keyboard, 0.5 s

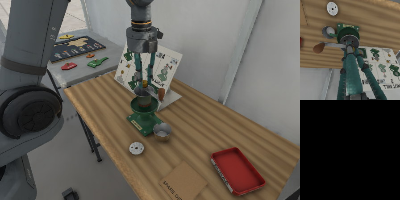R -28 349 547, 0 100 0, -100 0 -2, 29. Base. Camera 573, -1 63 78, 100 1 0

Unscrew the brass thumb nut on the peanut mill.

> w1 q64 x11
